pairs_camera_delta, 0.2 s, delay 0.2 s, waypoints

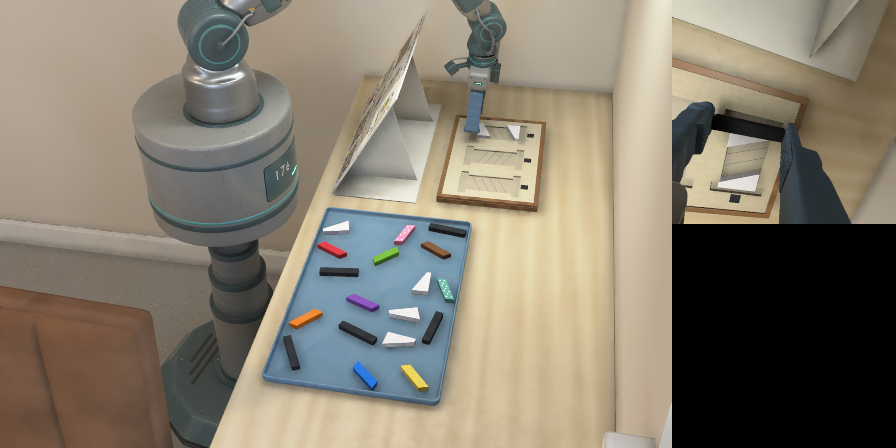R 341 -277 2164, 1 70 72, 23 -70 68, 78. Base. Camera 1992, -5 -78 -63

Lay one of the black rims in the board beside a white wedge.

position x=+2 y=+3 z=+6 rotation rx=+1.6 ry=+2.5 rz=-2.2 grip=-4 | base forward=+0 left=+1 turn_left=+0.0
